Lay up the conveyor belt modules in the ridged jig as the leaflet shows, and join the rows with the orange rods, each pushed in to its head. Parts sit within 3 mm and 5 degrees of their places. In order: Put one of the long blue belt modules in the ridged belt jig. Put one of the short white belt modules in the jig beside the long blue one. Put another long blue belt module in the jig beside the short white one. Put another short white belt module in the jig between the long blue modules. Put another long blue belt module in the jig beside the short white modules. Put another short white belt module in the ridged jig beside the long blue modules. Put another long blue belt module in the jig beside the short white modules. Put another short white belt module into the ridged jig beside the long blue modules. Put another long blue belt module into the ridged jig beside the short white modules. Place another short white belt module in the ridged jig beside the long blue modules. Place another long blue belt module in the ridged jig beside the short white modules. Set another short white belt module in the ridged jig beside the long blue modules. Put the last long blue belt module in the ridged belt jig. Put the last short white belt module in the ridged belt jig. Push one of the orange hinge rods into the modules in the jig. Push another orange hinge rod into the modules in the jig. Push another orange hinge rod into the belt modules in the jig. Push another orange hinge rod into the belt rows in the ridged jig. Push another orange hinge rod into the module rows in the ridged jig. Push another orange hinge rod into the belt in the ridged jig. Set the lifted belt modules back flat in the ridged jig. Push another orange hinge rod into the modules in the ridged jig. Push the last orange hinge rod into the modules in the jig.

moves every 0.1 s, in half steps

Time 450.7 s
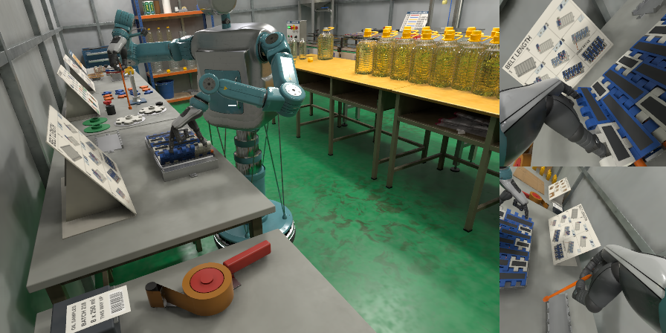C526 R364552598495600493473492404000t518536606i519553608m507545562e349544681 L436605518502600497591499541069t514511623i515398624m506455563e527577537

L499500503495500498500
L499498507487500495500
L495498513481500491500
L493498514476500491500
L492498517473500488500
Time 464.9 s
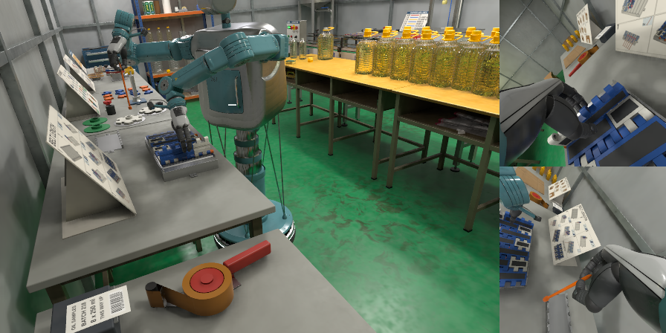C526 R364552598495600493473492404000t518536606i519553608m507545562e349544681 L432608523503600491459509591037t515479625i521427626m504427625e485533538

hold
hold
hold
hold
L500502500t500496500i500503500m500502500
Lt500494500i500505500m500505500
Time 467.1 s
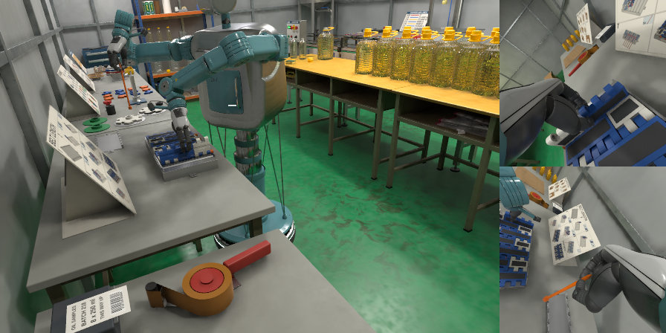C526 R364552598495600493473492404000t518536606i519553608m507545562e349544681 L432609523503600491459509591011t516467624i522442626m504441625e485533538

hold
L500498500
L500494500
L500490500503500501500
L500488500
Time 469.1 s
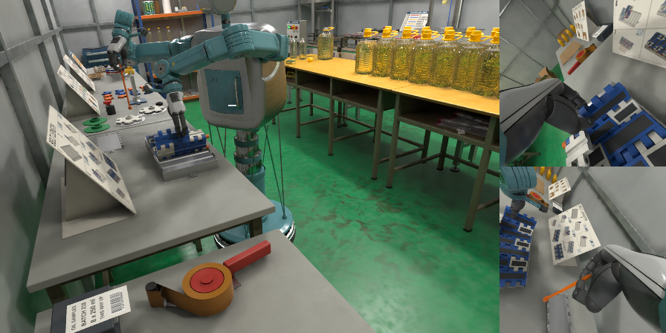C526 R364552598495600493473492404000t518536606i519553608m507545562e349544681 L429597530500600500459500591011t515467625i521442626m504441625e487527538

L495494513
L494496511
L495496509
L496498506
L498498505
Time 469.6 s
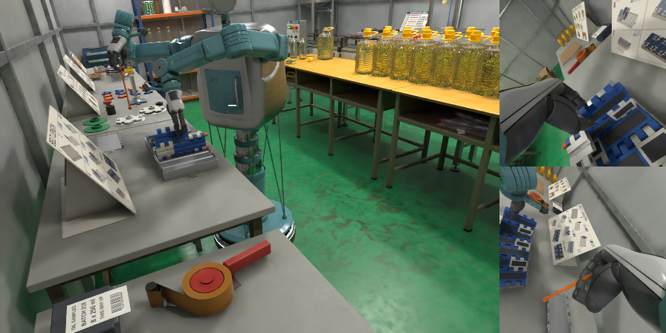C526 R364552598495600493473492404000t518536606i519553608m507545562e349544681 L428596533500600500459500591011t515467625i521442626m504441625e485527539

hold
hold
hold
L500496500498500501500
L502494499
L502492499
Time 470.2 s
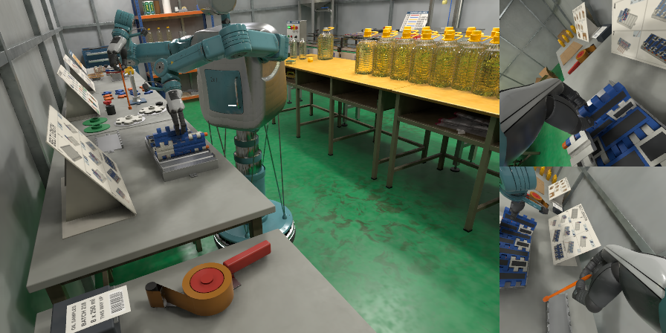C526 R364552598495600493473492404000t518536606i519553608m507545562e349544681 L428596533500600500459500591011t515467625i521442626m504441625e485527540

L500488500
L499484503
L499482503
L500482504e502484504
L498482505
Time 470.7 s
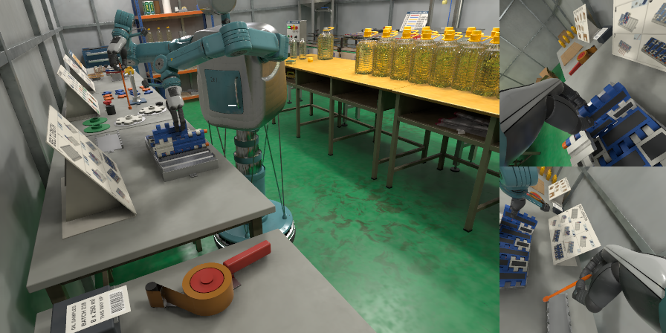C526 R364552598495600493473492404000t518536606i519553608m507545562e349544681 L428592534499600500459500591011t515467625i521442626m504441625e485525540

L497480508
L495480509
L494478511
L495480513
L495482513
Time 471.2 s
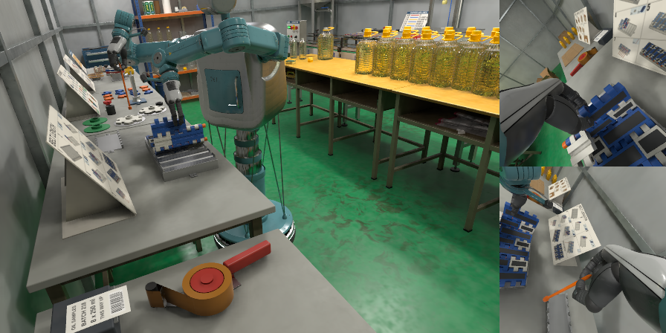C526 R364552598495600493473492404000t518536606i519553608m507545562e349544681 L427588536499600500459500591011t515467625i521442626m504441625e484522541

L493484514
L493484514
L494486516
L494488516
L493490514
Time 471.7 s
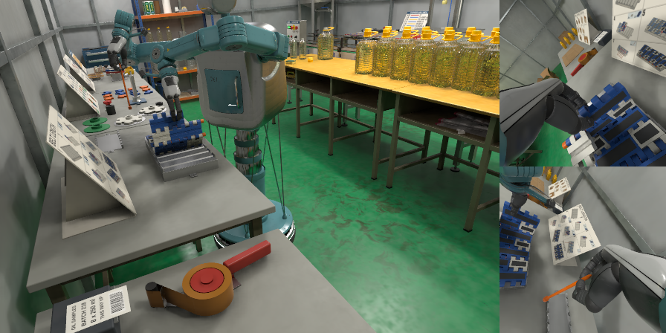C526 R364552598495600493473492404000t518536606i519553608m507545562e349544681 L425585540500600500459500591011t515467625i521442626m504441625e482521543

L495492513
L495492513
L494494511
L496494511
L497496508
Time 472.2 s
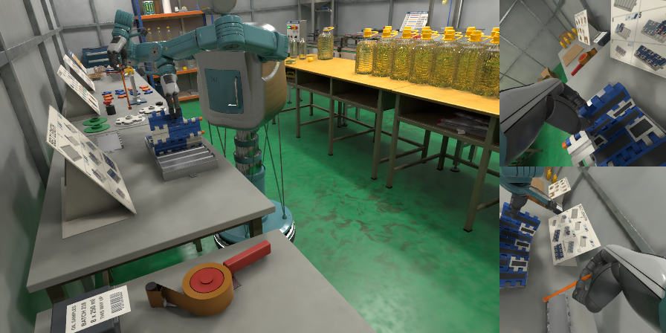C526 R364552598495600493473492404000t518536606i519553608m507545562e349544681 L423584543500600500459500591011t515467625i521442626m504441625e480520544

L498496505
L500492504
L499488503
L498484501
L500480500
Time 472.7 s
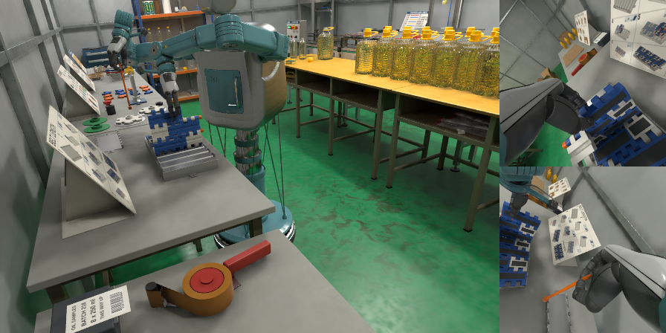C526 R364552598495600493473492404000t518536606i519553608m507545562e349544681 L423582544500600500459500591011t515467625i521442626m504441625e480520545

L501478502e505476507
L501478502e504472509
L501478502e502474510
L500480500e501480508
L500484500t505467485m500511495e501486506
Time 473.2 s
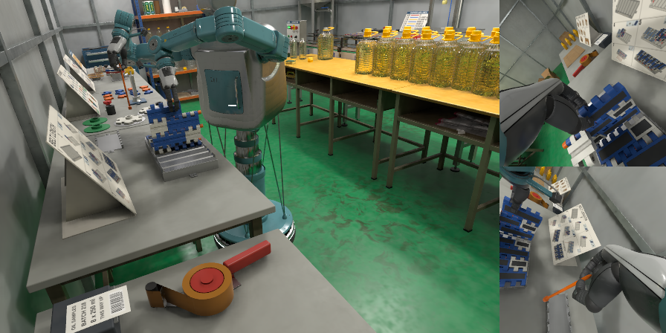C526 R364552598495600493473492404000t518536606i519553608m507545562e349544681 L423577544500600500459500591011t515467625i521442626m504441625e481514547

L500488500e502490504
hold
hold
hold
hold
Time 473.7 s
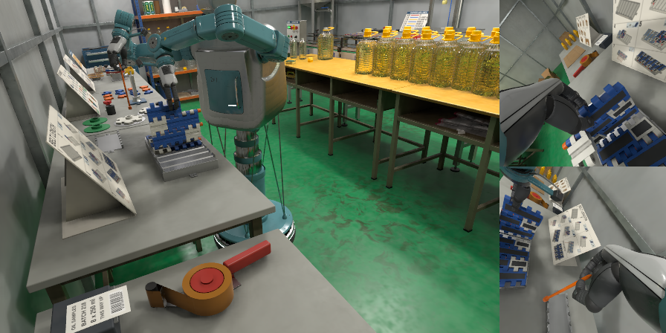C526 R364552598495600493473492404000t518536606i519553608m507545562e349544681 L423576544500600500459500591011t516467625i521442626m504441625e481513547

hold
hold
hold
hold
hold
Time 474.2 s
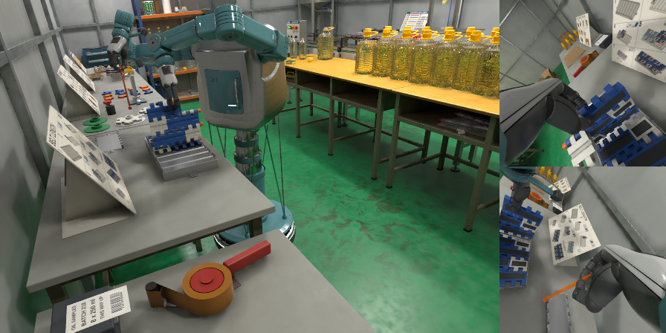C526 R364552598495600493473492404000t518536606i519553608m507545562e349544681 L423576544500600500459500591011t516467625i521442626m504441625e481513547

hold
L500494500
L500490500
L501484502
L501476502
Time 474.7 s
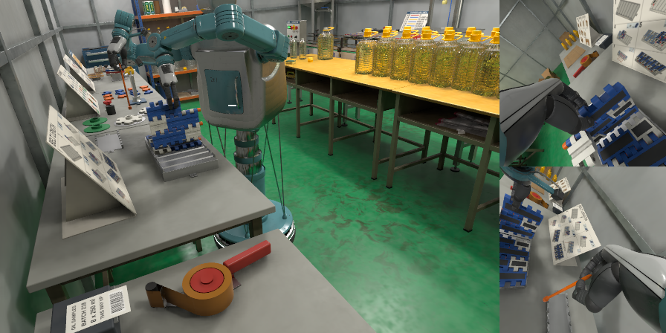C526 R364552598495600493473492404000t518536606i519553608m507545562e349544681 L423575544500600500459500591011t516467625i521442626m504441625e481513547

L500470500
L500472500e503482507
L500480500e504480509
L500488500e501488506
Le502492504
